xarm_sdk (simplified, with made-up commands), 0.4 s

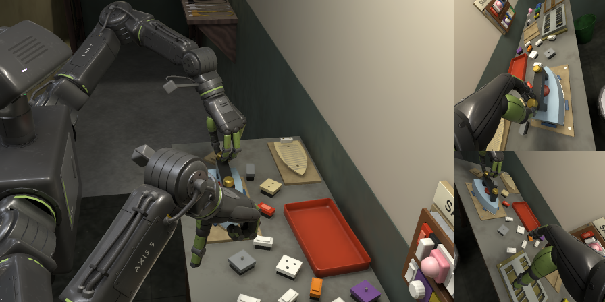R 376 -273 213, 0 1 -100, 82 57 0, 96, tips 15 -12 123, 23 106 124, 6 106 125, -10 40 66, -21 39 60. L 437 116 129, 0 0 -100, -52 86 0, 15, tips 14 -31 124, 24 -61 126, 6 -62 125, -10 -42 57, -22 -41 51. Base. Camera 271 -856 782, 15 82 -55, 99 -16 3
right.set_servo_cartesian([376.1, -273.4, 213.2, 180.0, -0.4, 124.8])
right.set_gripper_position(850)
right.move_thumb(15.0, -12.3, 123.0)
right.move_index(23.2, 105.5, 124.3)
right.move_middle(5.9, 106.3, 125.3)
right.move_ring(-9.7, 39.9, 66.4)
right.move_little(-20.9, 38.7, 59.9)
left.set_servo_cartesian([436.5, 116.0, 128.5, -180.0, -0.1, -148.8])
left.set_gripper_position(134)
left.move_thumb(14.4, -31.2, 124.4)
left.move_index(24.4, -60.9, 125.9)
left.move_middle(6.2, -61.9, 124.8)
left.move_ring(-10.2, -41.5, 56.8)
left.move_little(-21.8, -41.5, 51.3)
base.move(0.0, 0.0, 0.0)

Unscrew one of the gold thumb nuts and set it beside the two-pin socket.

right.set_servo_cartesian([376.1, -273.8, 212.9, 180.0, -0.4, 124.8])
right.move_thumb(14.9, -12.0, 123.1)
right.move_index(23.3, 105.6, 124.3)
right.move_middle(5.5, 106.3, 125.3)
right.move_ring(-9.8, 39.9, 66.7)
right.move_little(-21.2, 38.9, 60.3)
left.set_servo_cartesian([435.5, 115.1, 128.9, -180.0, -0.5, -110.6])
left.set_gripper_position(2)
left.move_thumb(16.7, -47.2, 119.4)
left.move_index(22.2, -50.3, 122.1)
left.move_middle(6.0, -55.7, 122.0)
left.move_ring(-10.2, -42.5, 55.8)
left.move_little(-21.4, -41.0, 51.7)
base.move(-0.1, 0.2, 0.0)
